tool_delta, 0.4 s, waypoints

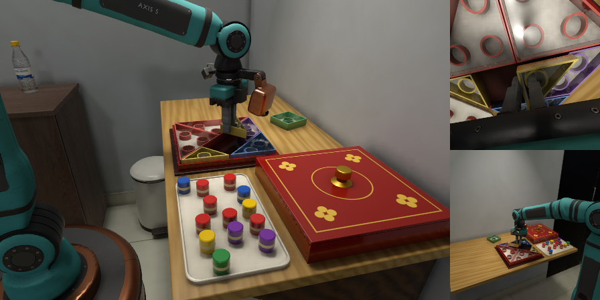R 10 305 720, 0 100 0, 54 0 84, 12. Camera 366, 0 46 89, 100 0 0

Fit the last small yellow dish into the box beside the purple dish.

R500500508500500499496
